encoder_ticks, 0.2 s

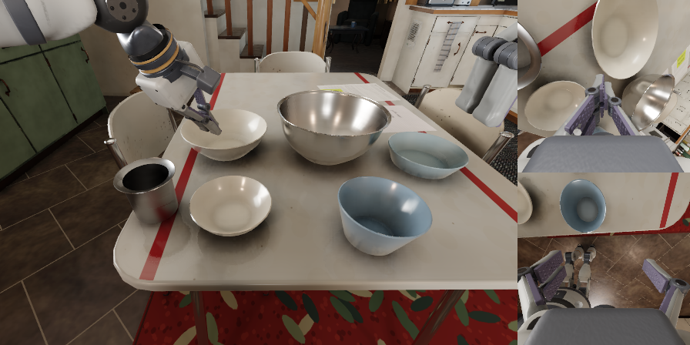R joints 169 45 73 92 127 110 -132, 377 -240 267, 0 0 -100, 0 -100 0, 120. L joints 144 35 74 87 -80 -63 114, 579 120 152, 45 -24 -86, 76 -40 52, 0. Torso joints 352. Camera 164 5 360, 79 4 -61, 6 -100 0
3968,2561,2874,3091,3498,3298,541,120,3685,2442,2892,3036,1143,1328,3347,0,352

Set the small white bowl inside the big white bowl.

3968,2561,2874,3092,3498,3298,541,120,3685,2441,2892,3037,1142,1328,3347,0,352
